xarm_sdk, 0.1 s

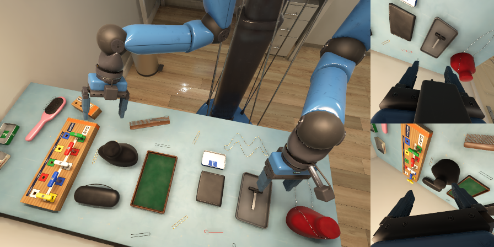R 333 -523 225, 47 -29 -83, -37 79 -49, 94. L 513 -10 193, 32 -3 -95, -7 100 -5, 67. Base. Camera 609 -261 729, -45 -1 -89, -6 100 1
right.set_servo_cartesian([333.0, -523.0, 225.1, -149.7, 15.3, -146.3])
right.set_gripper_position(850)
left.set_servo_cartesian([513.0, -9.6, 192.9, -176.9, 18.6, -175.0])
left.set_gripper_position(607)
base.move(0.0, 0.0, 0.0)

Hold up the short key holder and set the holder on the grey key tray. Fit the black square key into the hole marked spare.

right.set_servo_cartesian([327.9, -530.0, 220.0, -148.9, 7.3, -137.1])
right.set_gripper_position(814)
left.set_servo_cartesian([506.2, -2.2, 160.1, -177.3, 25.6, -181.2])
base.move(0.1, -0.2, 0.0)
